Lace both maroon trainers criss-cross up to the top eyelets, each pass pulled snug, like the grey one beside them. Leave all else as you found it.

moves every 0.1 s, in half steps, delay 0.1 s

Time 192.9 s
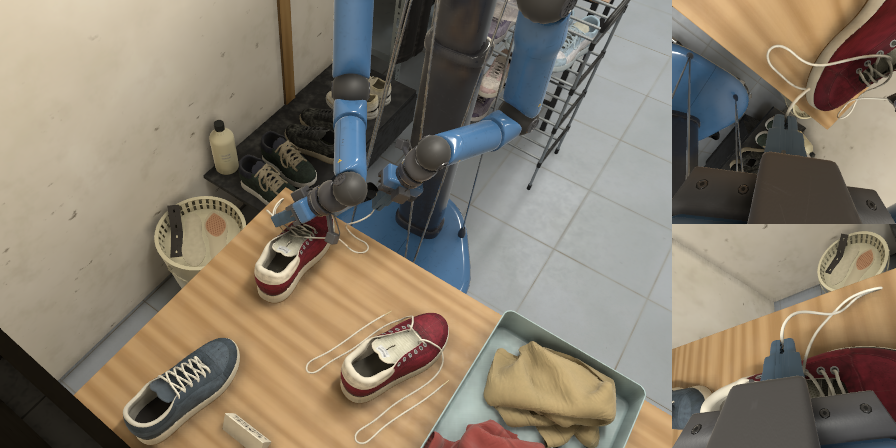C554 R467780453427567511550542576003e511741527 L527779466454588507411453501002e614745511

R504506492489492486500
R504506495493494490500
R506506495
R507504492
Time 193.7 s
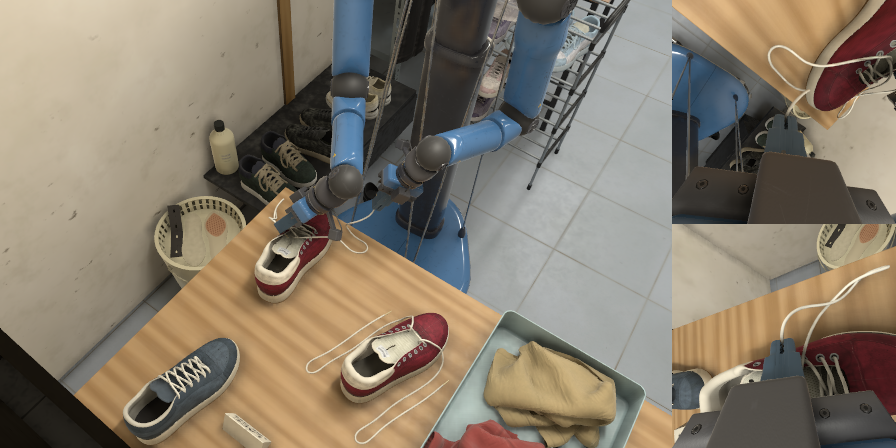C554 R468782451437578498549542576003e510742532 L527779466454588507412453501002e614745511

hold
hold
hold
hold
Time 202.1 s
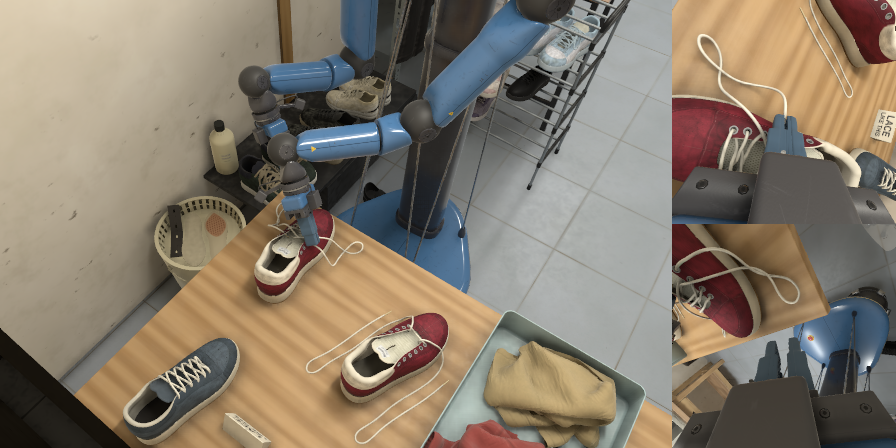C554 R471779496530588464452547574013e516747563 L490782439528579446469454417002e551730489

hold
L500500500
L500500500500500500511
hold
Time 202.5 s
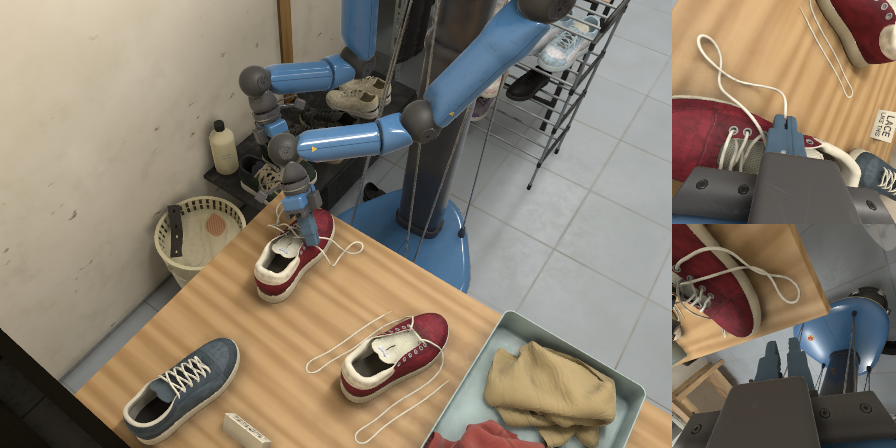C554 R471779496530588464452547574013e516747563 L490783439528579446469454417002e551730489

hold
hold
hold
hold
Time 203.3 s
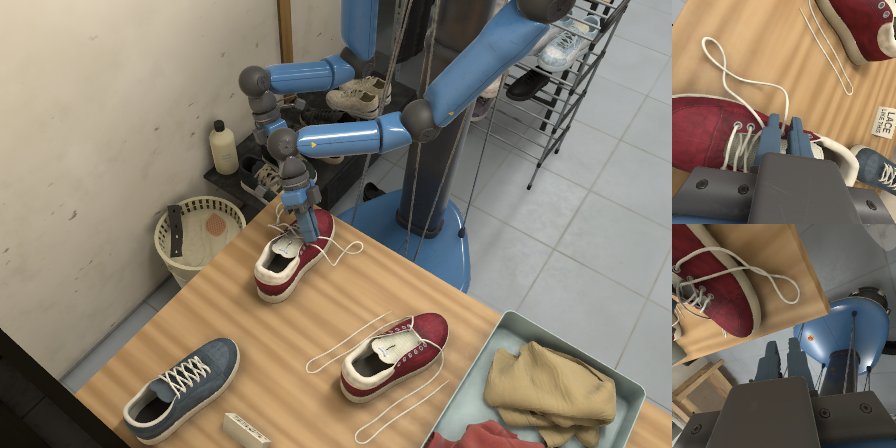C554 R471779496530588464452547574013e516747563 L489779442527581447467457416013e551730490

L559476525542538503500
L572476526543550507500
L576476528542560513500
R497492490509508506500 L576480531536568518500
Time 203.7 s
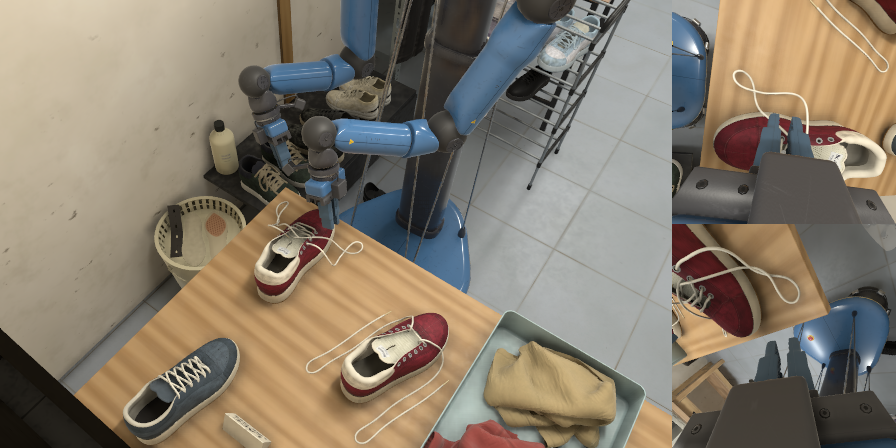C554 R471779496530588464452547574013e516747563 L504773448505596472437481425013e573741491

R490482477521520512500 L572484533528572521500
R486468458526536525500 L568496537519574526500
R483458440527544540500 L564508539514574529500
R495462426516512548500 L557524545508572531500
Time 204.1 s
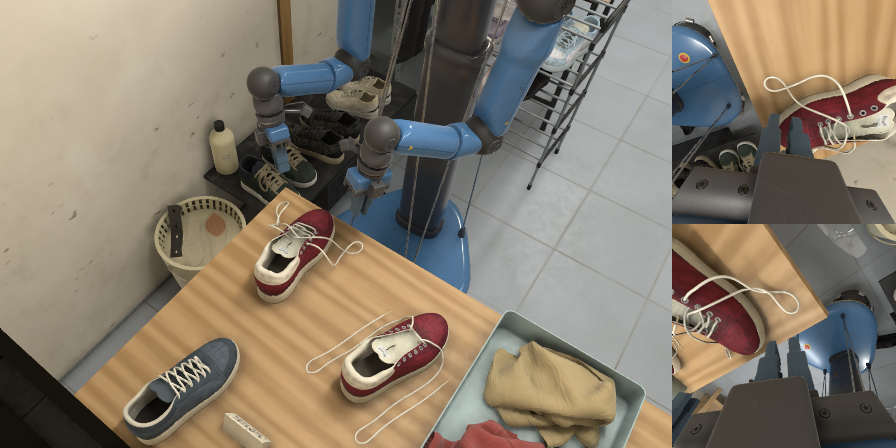C554 R468773488505597477466524591013e511747559 L519772457476597493409475466013e596747498

R509476423506468548500 L548538547504564535500
R519494433504438539500 L536534541500546530500
R521504444506426531500 L522524529498530521500
R522508453508422527500 L509514516500516513500
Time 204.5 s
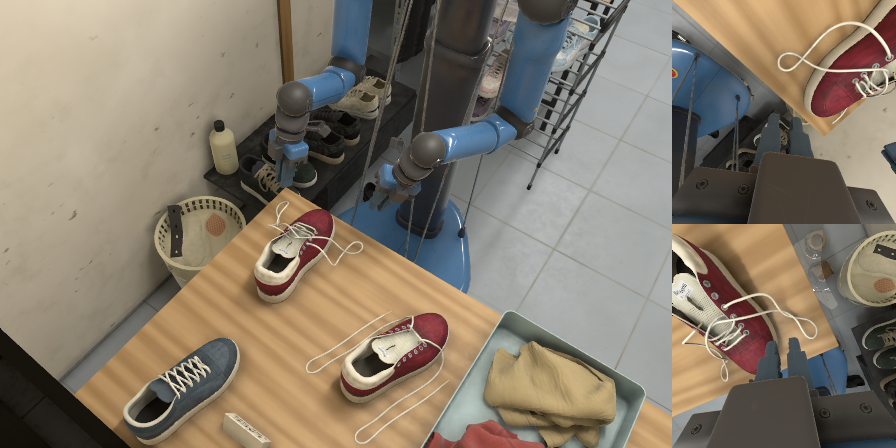C554 R471770474485596479435506575013e509747554 L527778464457590506410457498013e611746508

R522508456509420526500
R522510456509420526500 L500500500
R525510456509422526500
R526508458510422527500
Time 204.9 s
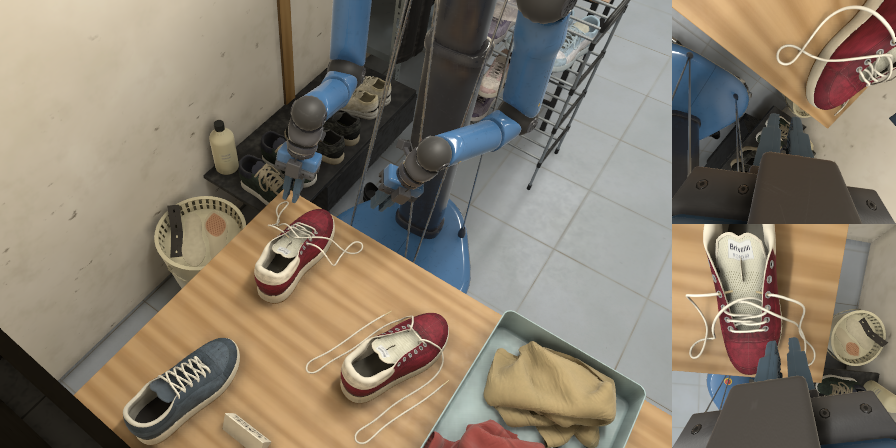C554 R476773463479594474403483517013e509746550 L527779466453588508412453502013e614745511

R524508459512422529500
R523510458512422529500
R523510458512422529500
R523508458513424530500
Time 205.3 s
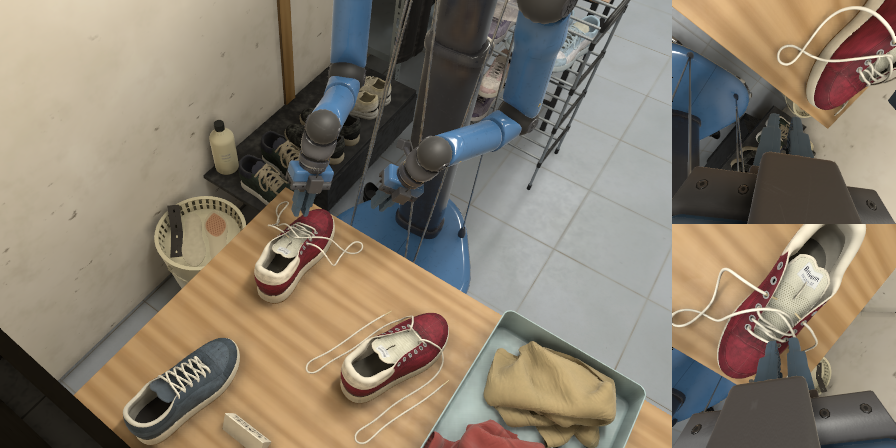C554 R482775453476592469416464459013e509746546 L528779466454588508412453502013e614745511

R523508458513424530500
R521508462512432529500
R519506468510444523500
R513504478508460517500
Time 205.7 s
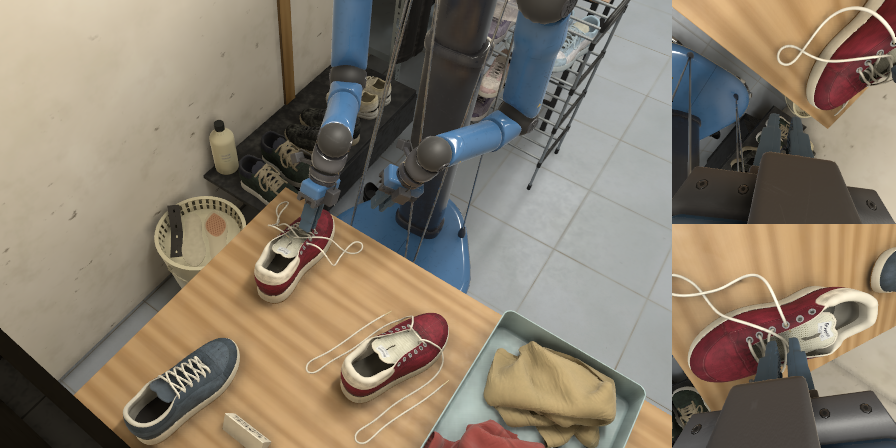C554 R486776445474590464452456424013e510745543 L528779466454588508412453502013e614745511

R508502487504474512500
R502500493502486506500
R502500499
hold
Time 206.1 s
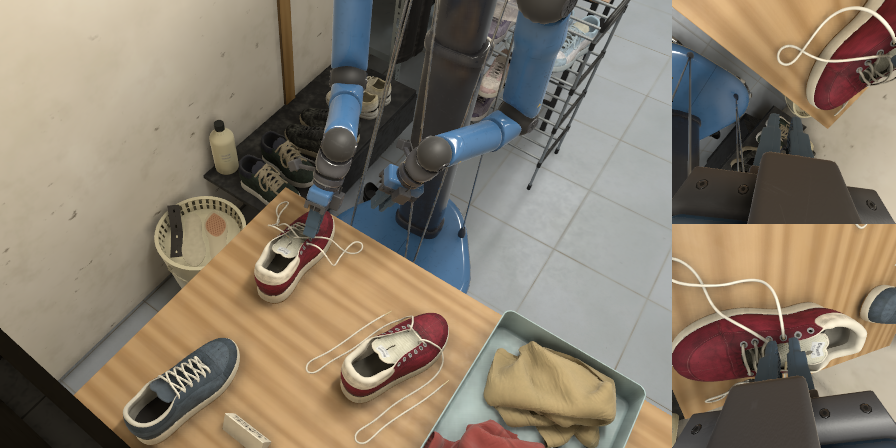C554 R487777443473589463469456416013e510745542 L527779466454588508412453502013e614746511

hold
R483502498500504500500
R467506492498506501500
R457508490498508501500
R454508489501508502500
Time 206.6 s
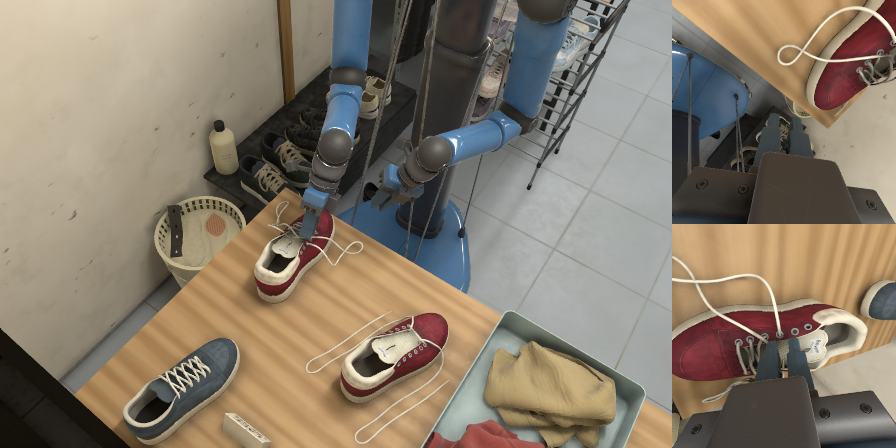C554 R484778442472589463467455417013e509745541 L528779466454588508412453502013e614745511

R469512488501506502500
R490516490
R503516500
R508514514
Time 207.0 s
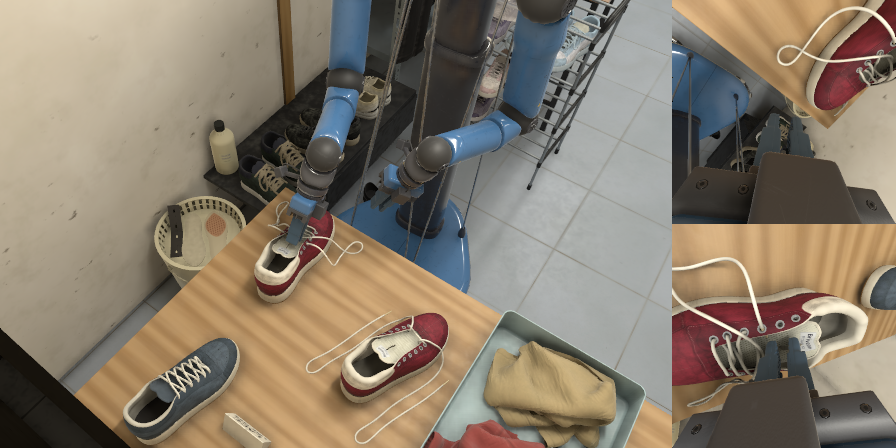C554 R477781439470589465464455418013e508744538 L527779466454588508412453502013e614745511

R509510518
R508508514
R505512506
R502512499
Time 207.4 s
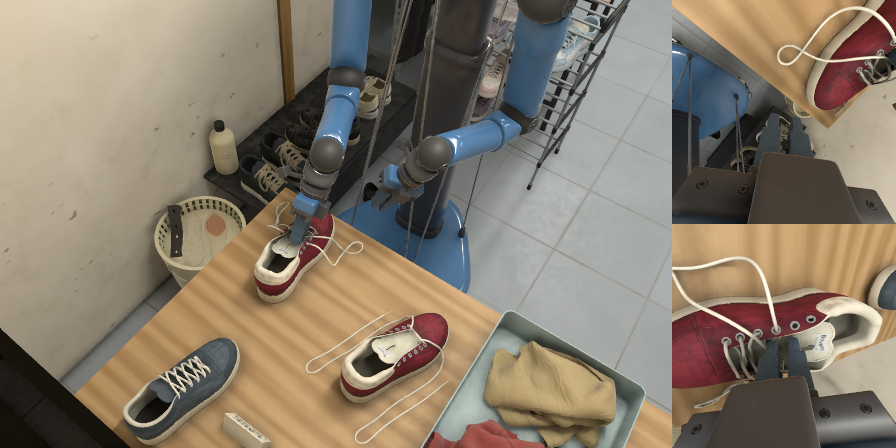C554 R479783443470589464464455418013e509745541 L528779466454588508412453502013e614745511

R499508496
R502504496500500500487
hold
R500500500
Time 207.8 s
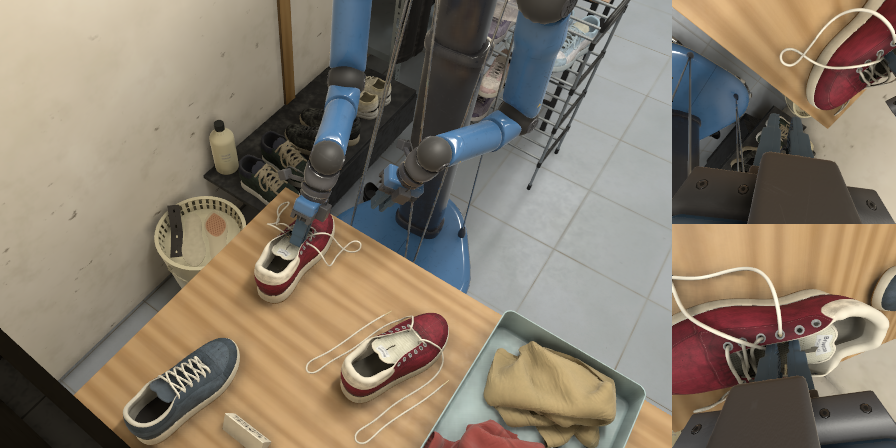C554 R479785442470589465464455418013e509745541 L527779466454588508412453502013e614745511

hold
hold
R497498500
R496500501
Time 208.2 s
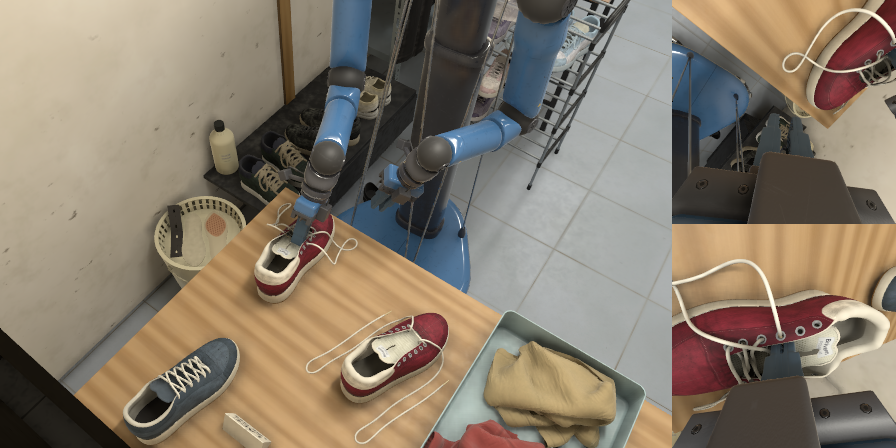C554 R479785442470589465464455418002e509745541 L528779466454588508412453502013e614746511

R496500501
R496500501
R495498504504506509500
R496496505509512518500
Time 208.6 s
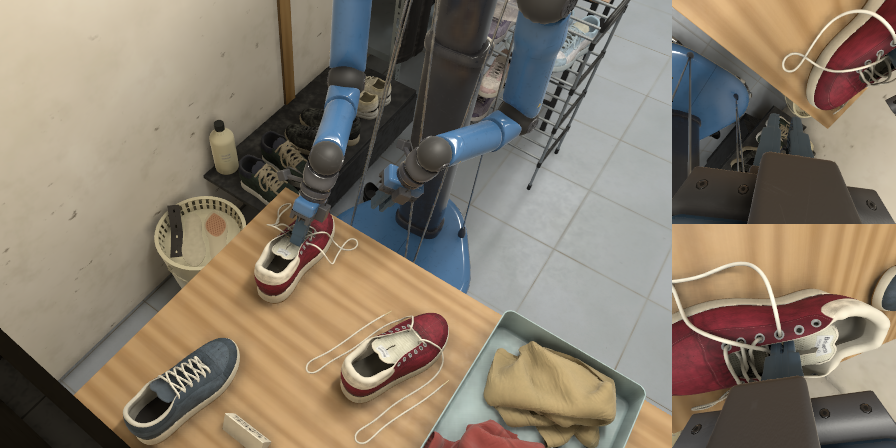C554 R478785442469588465464455418002e509745540 L528779466454588508412453502013e614746511

R498494504511512524500
R496492505511512524500
R495492506510514523500
R495492506510512523500
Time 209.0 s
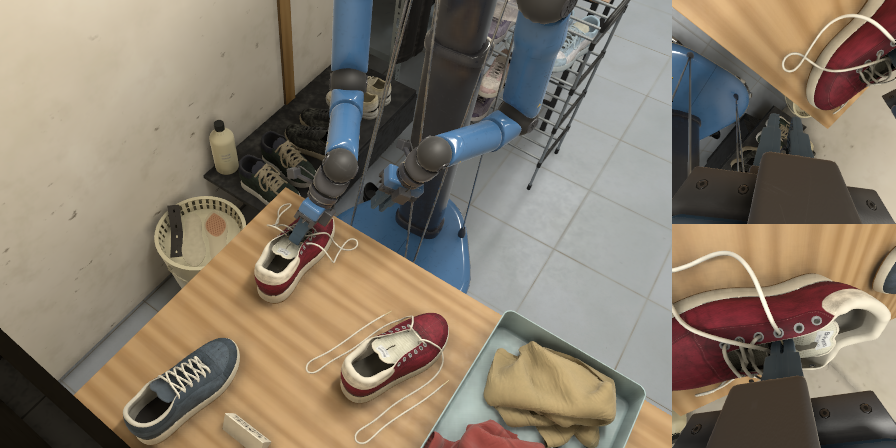C554 R478784443453585474464455418002e510744537 L528779466454588508412453502013e614745511

R491486504507498520500
R482480503506486511500
R473478508504490505500
R467476512501496502500
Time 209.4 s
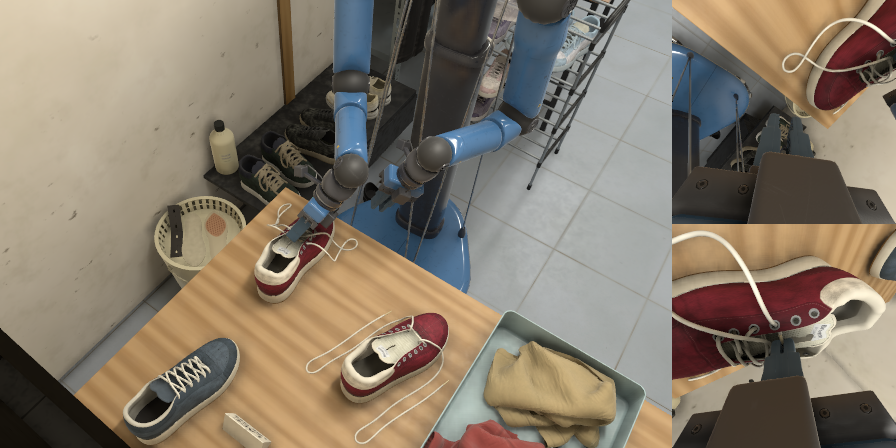C554 R475781444442579479471456415002e511744536 L528779465454588508412453502013e614745511

R460482517
R457492520
R460500517
R468502511498500501511
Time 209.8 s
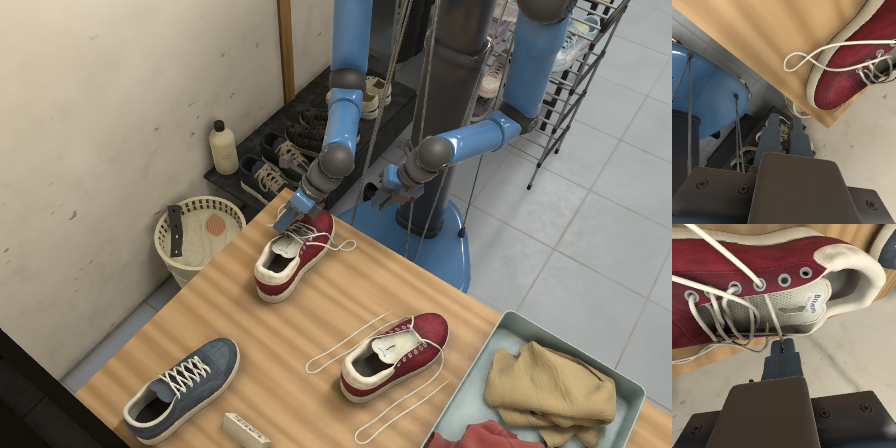C554 R467778447442579478472456415002e509744539 L528779466454588508412453502013e614745511

R482502506
hold
hold
hold
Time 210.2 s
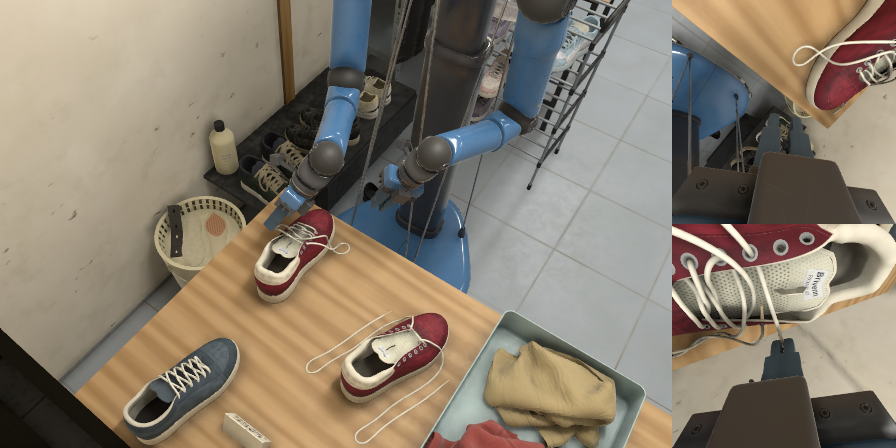C554 R463778449442578478472455415007e509745540 L527779466454588508412453502013e614745511

hold
R503500500503502498500
R516498495517508490500
R530498490530512483500
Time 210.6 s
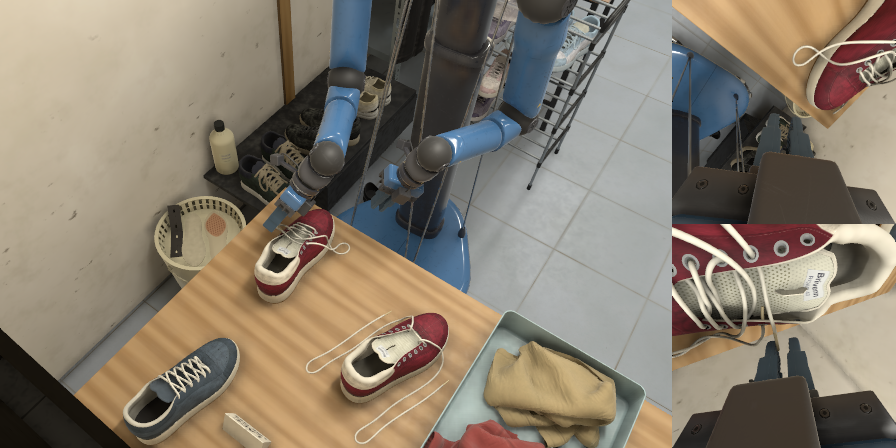C554 R463779449443580481470458414013e508744536 L527779466454588508412453502013e614746511

R534504485520504483500
R531512484504492485500
R526512488491486484500
R521508492485486484500
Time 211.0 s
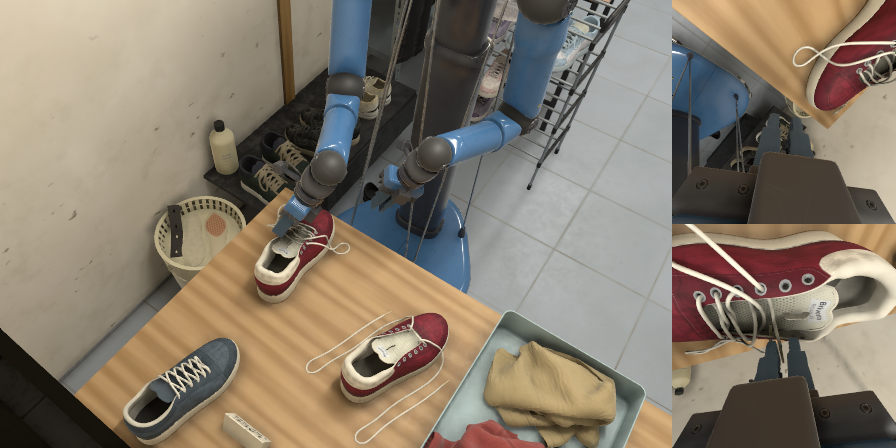C554 R470780446452587491466472410013e508742530 L528779465454588508412453502013e614746511

R514506495484484482500
R509504496484486482500
R506500498489492488500
hold
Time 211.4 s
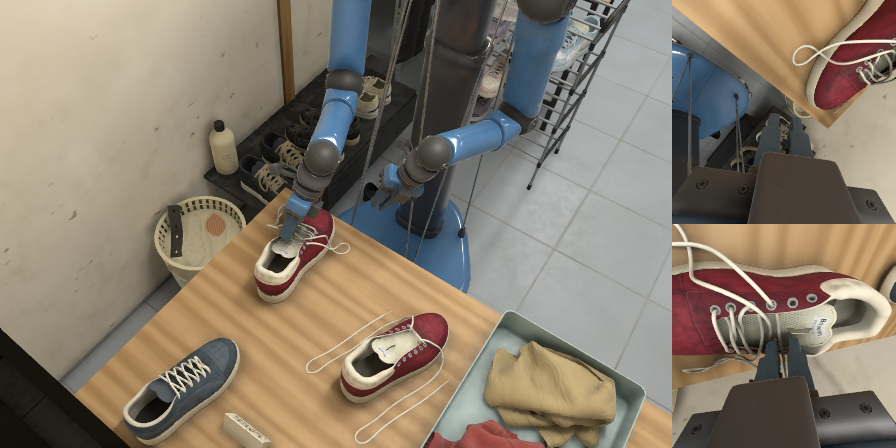C554 R473781444465591476472465411013e507744536 L527779466454588508412453502013e614745511

R502500499
hold
R500500500501500502500
R498500504506504505500
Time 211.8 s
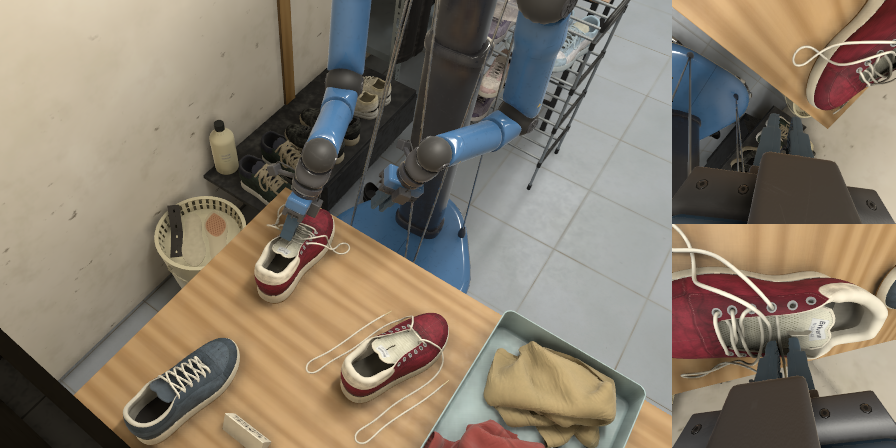C554 R473781444467591474472464411013e507744537 L528779466454588508412453502013e614745511

R496502505511508512500
R497504502514510515500
R500502500511510514500
R500502500507506510500
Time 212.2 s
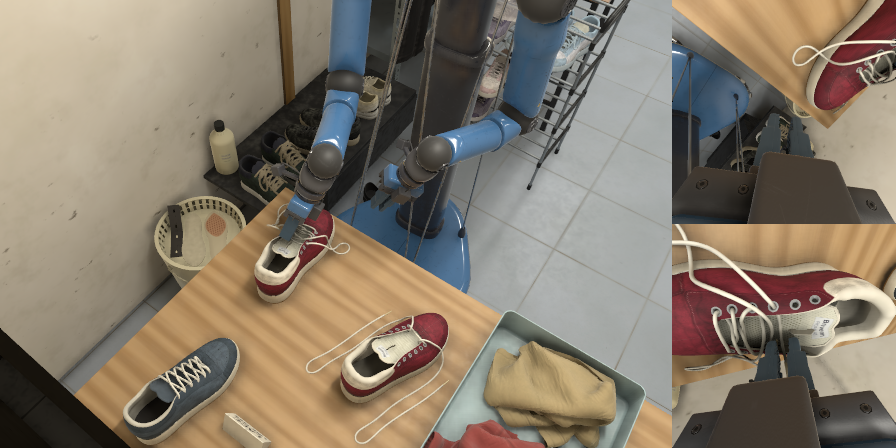C554 R473782445460590482470468410013e508743533 L527779466454588508412453502013e614746511

hold
hold
R500500503500500500487
hold
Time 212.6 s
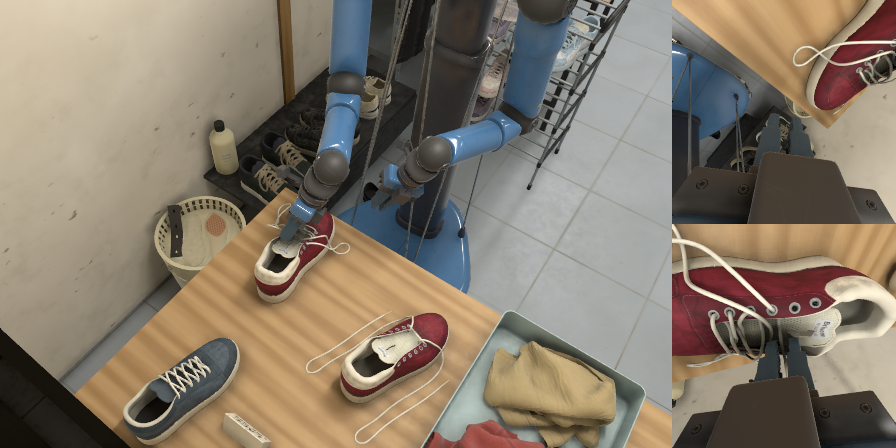C554 R473782445455588486469470410013e508742532 L528779466454588508412453502013e614745511

hold
hold
hold
R502494503
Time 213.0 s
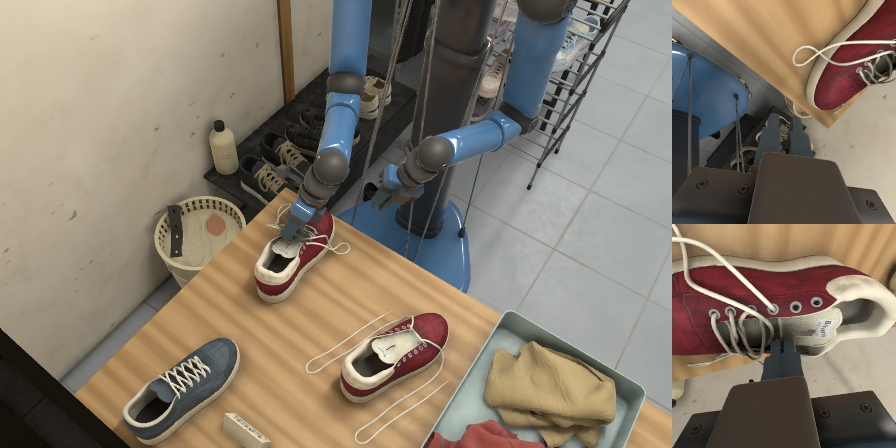C554 R473782445455588486469470410003e508742532 L528779466454588508412453502013e614745511

R500488507
R492482513
R488482517
R491488512
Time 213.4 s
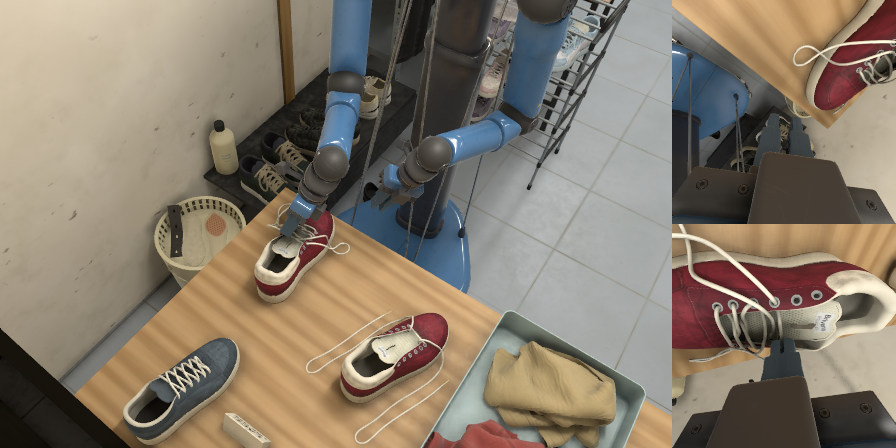C554 R472779447455588486469470410003e508743534 L528779466454588508412453502013e614745511

R496496505
hold
hold
hold
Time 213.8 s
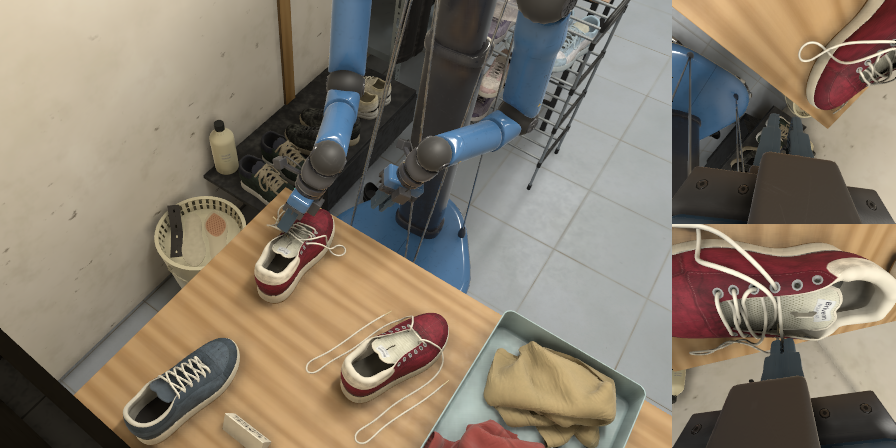C554 R471778448455588486469470410003e508743534 L527779466454588508412453502013e614745511

hold
hold
R477480522498508507500
R454458545494514515500
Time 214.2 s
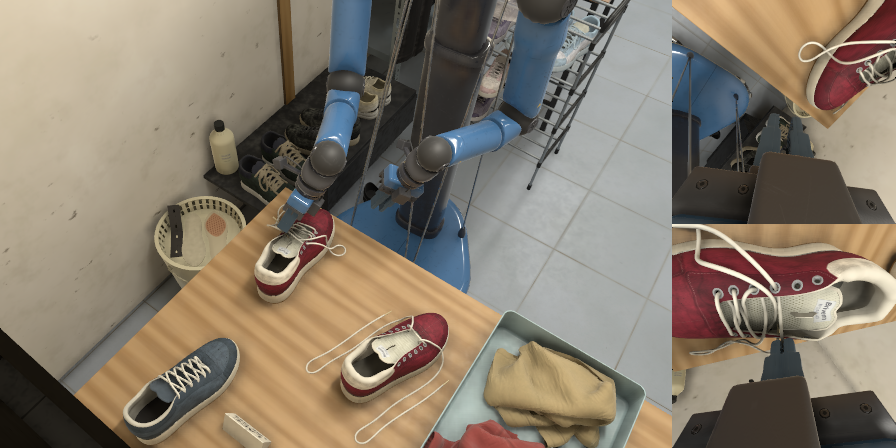C554 R471778448455588486469469410003e508743535 L528779466454588508412453502013e614745511

R437448563491516514500
R427448575494518512500
R421454582496518505500
R418460584497514500500
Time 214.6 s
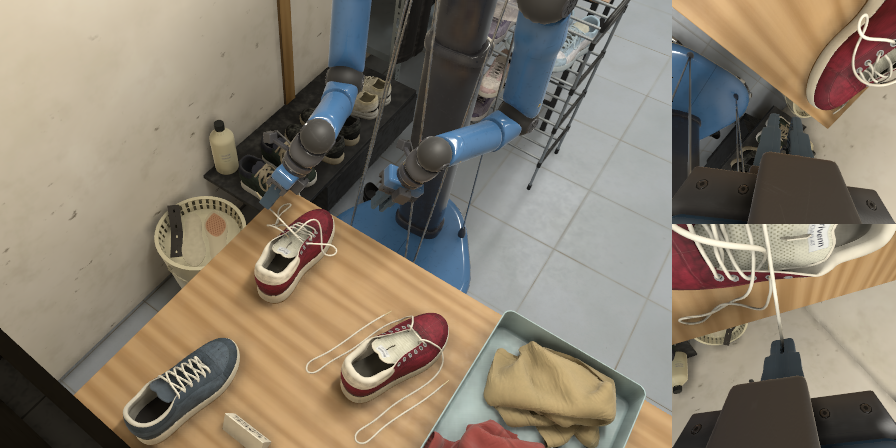C554 R458768461446583487462462416003e508745542 L528779466454588508412453502013e614746511

R418466584498512494500
R419468586498510494500
R419468586496508495500
R421470585496506495500 L499498498499498498500
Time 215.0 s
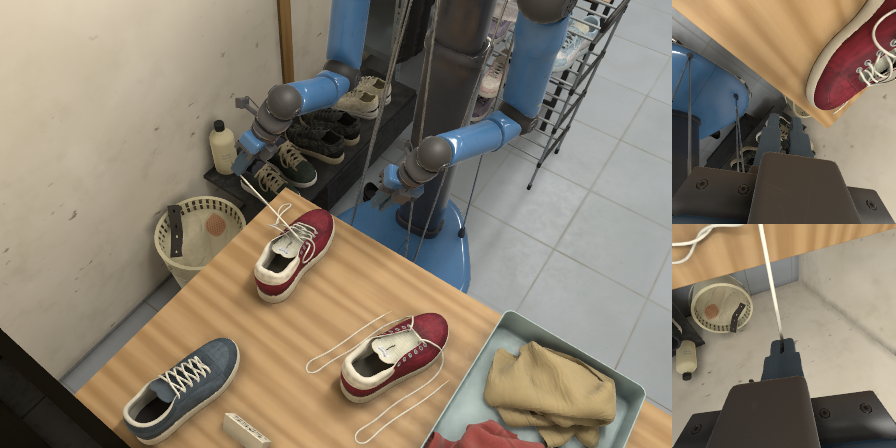C554 R438759482448585490453461421003e505746550 L527779466454588508412453502013e614745511

R424472582496504498500 L490488487500488490500
R429472576497504500500 L478476474500476480500
R440480560497504500500 L457464457494464469500
R453488543 L442458446485464464500
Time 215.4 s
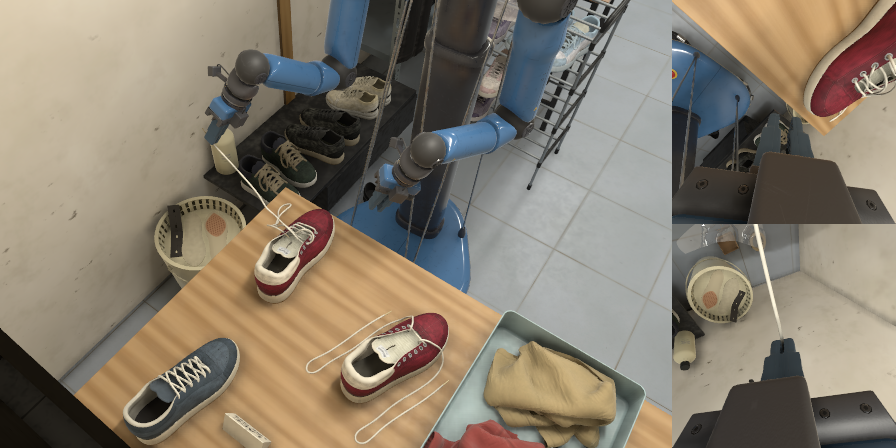C554 R424754498450586489449460424002e502746551 L525776463460592503409460493013e609746507

R464494532499502498500 L431468455473502468500
R474498525 L428486474466546475500
R486498515 L436498488470568480500
R499498508 L448504494474576482500
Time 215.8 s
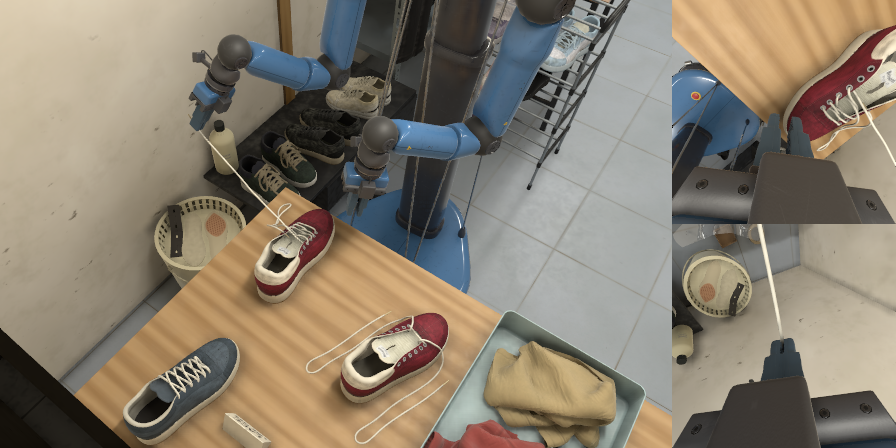C554 R415752505450586488448460425002e499746551 L511770453481597485402481500013e588746494

R517506512499506498500 L452508496475578484500
R532516526496512495500 L450508497477578482500
R551528544494520492500 L450508497476578481500
R566538558494528489500 L452510499476578478500
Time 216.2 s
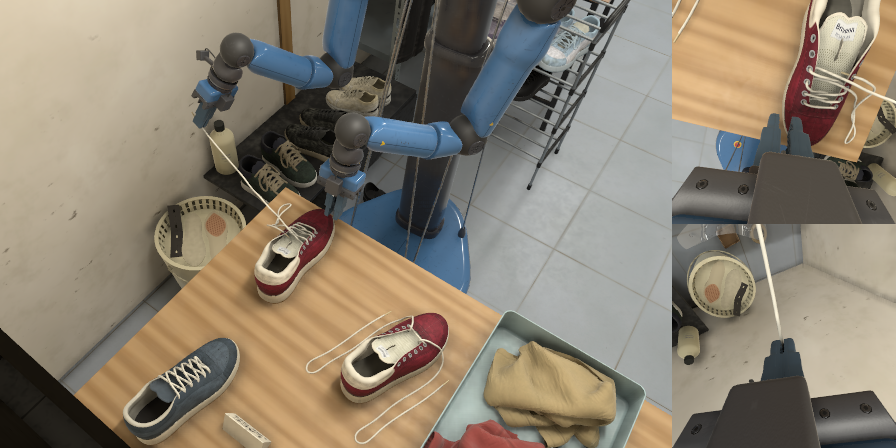C554 R418754509451587489444460428002e502746553 L499772452484596477418500557013e579743492

R570540560494530489500 L454508499478576477500
R565536556494526489500 L453506498478576477500
R547526542497520492500 L453508498478576477500
R529516526498512494500 L453510498476576475500
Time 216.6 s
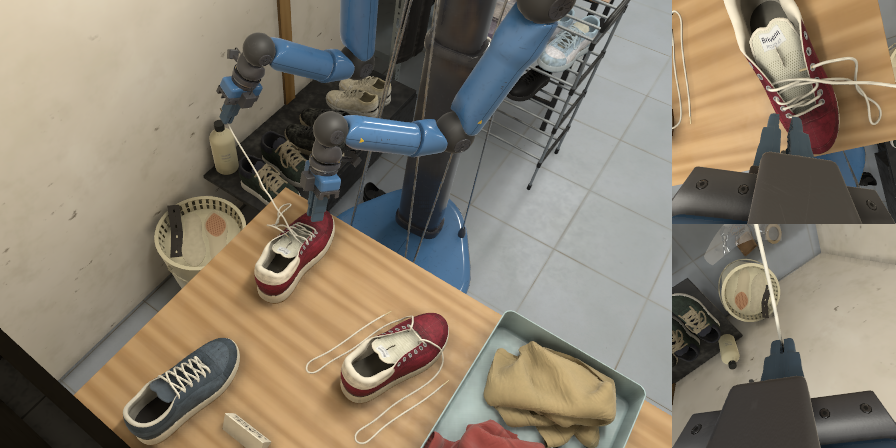C554 R433762522456590494428461443002e517747564 L489774452485594469465524590013e571741492

R514508512 L452508496475574474500
L453508498477572472500
L459508498481564474500
L467506500484554479500
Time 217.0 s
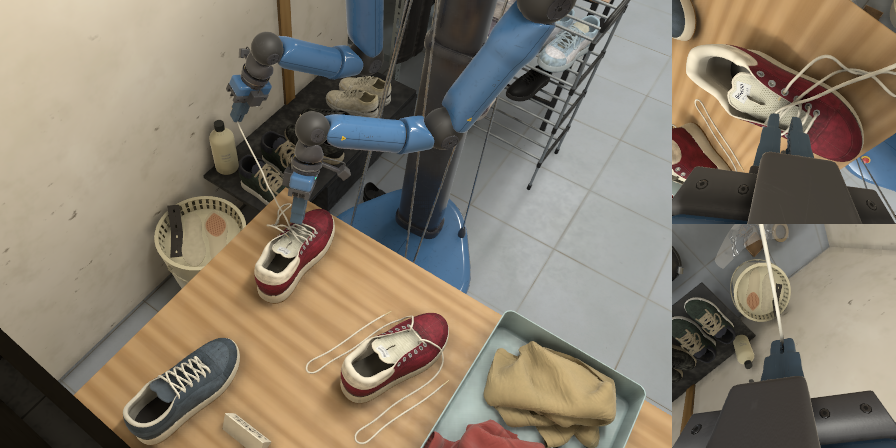C554 R437765525458591496424463447002e522746566 L477776451484591461530542585013e562737492

L479502498486538485500
L487500500491524492500
L494502499496512495500
hold
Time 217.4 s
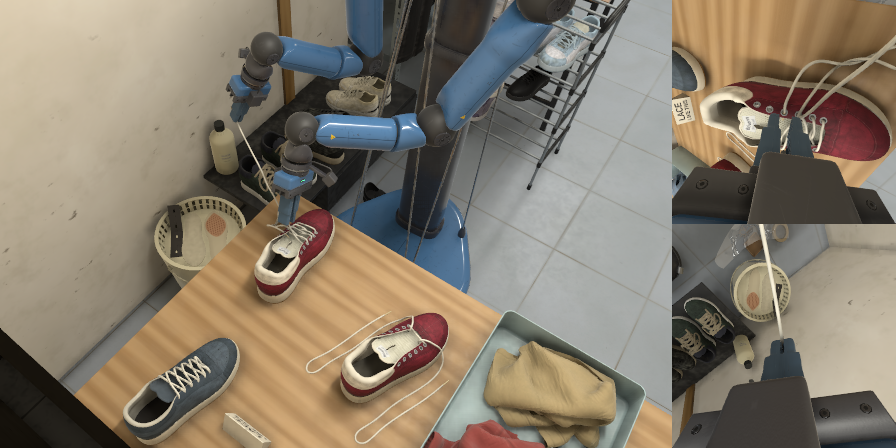C554 R437764525458591496424463447002e522746566 L473777451482589458554545571013e560736492

L500498500
hold
hold
hold
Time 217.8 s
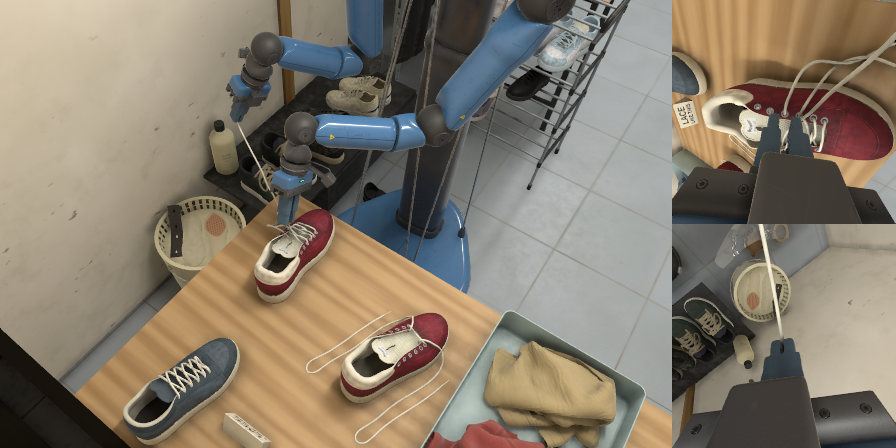C554 R437764525458591496424463447002e522746566 L472777451483589458556544570013e560736492

hold
hold
L505502484500496500500
R500500500500502500500 L509504466500494500500
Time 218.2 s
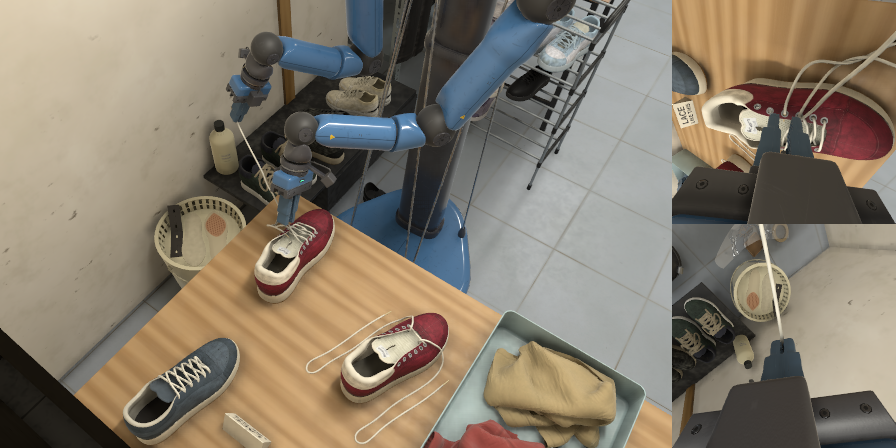C554 R437764525458591496424463447002e522746566 L473777451483589458555544571013e560736492

L509504453500492500500
L510506450497492500500
L504510465497494500500
L499516486500498500500
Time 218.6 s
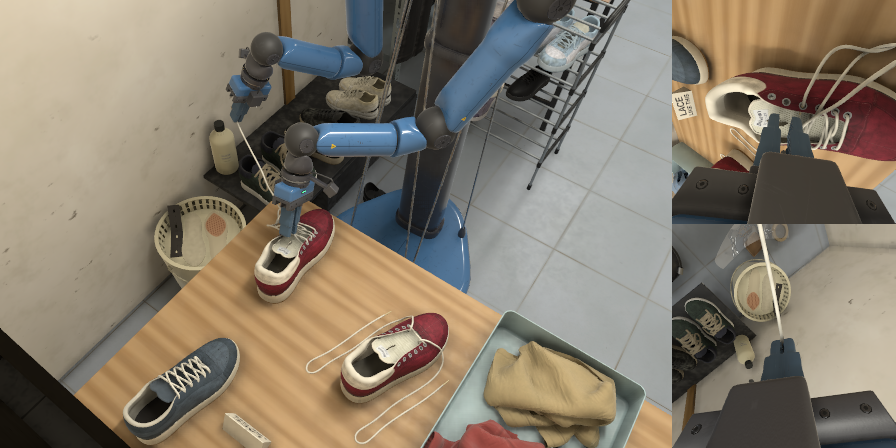C554 R437765525458591496423463448002e522746566 L475778441485588456551545573013e559735489

L502518506
L509518518
L512514523
L512510519
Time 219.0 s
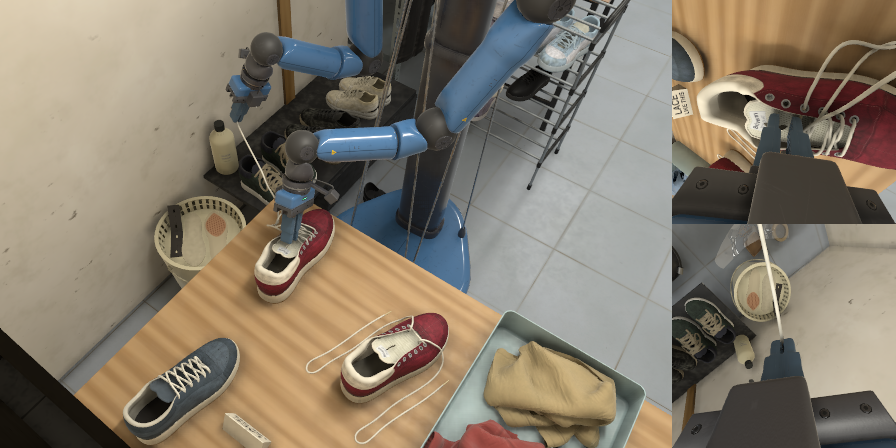C554 R436765525458591496423463448002e522746566 L475782442486589456551545574013e560736489

L507512510
L498512501
L494508499
L494504499
